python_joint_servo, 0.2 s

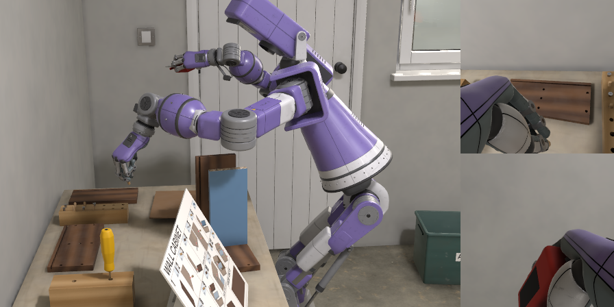R joints 71 62 -19 137 23 -80 -16, 539 -318 392, 66 -67 -34, 74 65 16, 33, tips 1 21 122, 24 66 125, 7 74 126, -14 66 121. L joints 102 71 -69 103 62 -83 86, 539 376 190, 3 -27 -96, -62 -76 20, 0, tips 15 -40 125, 24 -52 125, 6 -54 125, -10 -41 61. Torso joints 394. Base. Camera -44 2050 791, 16 -94 -29, -99 -16 -1
right.servo_j([1.239, 1.076, -0.339, 2.384, 0.396, -1.393, -0.285])
right.gripper.move(0.033)
right.move_thumb(0.001, 0.021, 0.122)
right.move_index(0.024, 0.066, 0.125)
right.move_middle(0.007, 0.074, 0.126)
right.move_ring(-0.014, 0.066, 0.121)
left.servo_j([1.774, 1.245, -1.200, 1.800, 1.075, -1.442, 1.508])
left.gripper.move(0.000)
left.move_thumb(0.015, -0.040, 0.125)
left.move_index(0.024, -0.052, 0.125)
left.move_middle(0.006, -0.054, 0.125)
left.move_ring(-0.010, -0.041, 0.061)
torso.move(0.394)
base.move(0.000, 0.000, 0.000)

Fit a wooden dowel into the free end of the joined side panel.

right.servo_j([1.243, 1.075, -0.340, 2.385, 0.397, -1.399, -0.286])
right.gripper.move(0.018)
right.move_thumb(0.014, 0.071, 0.099)
right.move_index(0.020, 0.038, 0.113)
right.move_middle(0.006, 0.054, 0.119)
right.move_ring(-0.011, 0.058, 0.119)
left.servo_j([1.747, 1.449, -1.137, 1.828, 1.301, -1.301, 1.261])
left.move_thumb(0.015, -0.045, 0.123)
left.move_index(0.023, -0.049, 0.124)
left.move_middle(0.006, -0.051, 0.124)
